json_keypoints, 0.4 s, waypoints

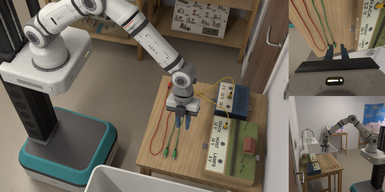R 693 -157 113, 13 -20 -97, 99 -3 14, 23. Base. Camera 792 -867 1175, -20 58 -79, 94 33 0
{"arm": {"points": [677.6, -133.2, 229.6, 671.6, -156.6, 110.1, 714.3, -157.9, 116.0]}, "base": [0.0, 0.0, 0.000]}

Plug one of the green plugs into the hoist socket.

{"arm": {"points": [673.0, -138.2, 181.4, 660.1, -193.1, 73.3, 702.8, -187.5, 73.9]}}
